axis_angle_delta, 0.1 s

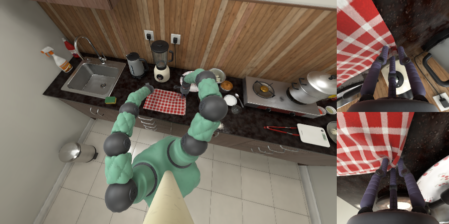R 460 -491 20, 0 0 -100, 97 -26 0, 25. L 694 -248 32, 52 -27 -81, 66 73 17, 26. Camera 27 -37 975, 35 -22 -91, -54 -84 0

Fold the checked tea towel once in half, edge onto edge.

right position: 0.1 -0.1 -0.1; rotation: -0.75 -0.66 0.00 3.5
left position: 0.2 -0.1 -0.1; rotation: -0.53 -0.85 -0.01 0.9
